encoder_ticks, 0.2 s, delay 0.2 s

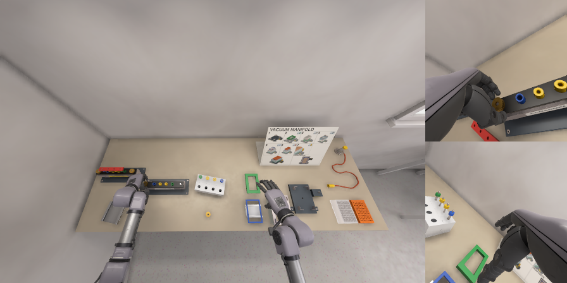R joints -38 9 127 22 -33 -18, 324 -255 208, 33 9 -94, 91 25 34, 96, tips 15 -12 123, 26 105 124, 5 106 125, -16 106 122, -40 102 103. L joints -13 17 94 4 -46 23, 401 399 106, -1 -1 -100, -96 -27 2, 35, tips 15 -22 124, 23 -72 125, 5 -72 125, -11 -40 66, -27 -37 59. Torso joints 723. Base. Head 0 62. Camera 224 0 968, 47 0 -88, 0 -100 0
1620,2151,3491,2298,1671,1845,96,15,-12,123,26,105,124,5,106,125,-16,106,122,-40,102,103,1900,2242,3114,2090,1521,2311,35,15,-22,124,23,-72,125,5,-72,125,-11,-40,66,-27,-37,59,723,0,0,2048,2047,2752

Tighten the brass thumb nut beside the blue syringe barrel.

1621,2151,3490,2299,1671,1844,96,15,-12,123,26,105,124,5,106,125,-16,106,122,-40,102,103,2003,2105,2996,1689,1268,2945,31,15,-25,124,23,-69,125,5,-69,125,-11,-40,65,-27,-37,59,723,0,0,2048,2047,2753
